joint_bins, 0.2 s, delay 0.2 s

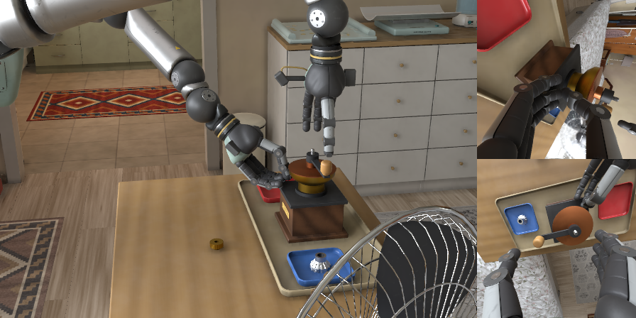R joints 111 34 -124 63 -79 24 50, 655 -374 229, 0 0 -100, 40 91 0, 120, tips 0 -70 145, 23 68 147, 0 68 147, -23 68 147. L joints 82 -4 -115 74 -14 -23 -73, 622 -269 102, 50 -62 -61, 38 -48 79, 0, tips 0 16 144, 23 -1 145, 0 2 140, -23 -1 145. Torso joints 826. Base. Camera -12 -1372 663, 40 83 -38, 90 -44 -1

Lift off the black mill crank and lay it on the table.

125 128 128 128 132 127 125 242 128 128 128 128 128 128 128 128 128 128 128 128 128 128 128 128 128 128 128 12 128 128 128 128 128 128 128 128 128 128 128 128 128 128 128 128
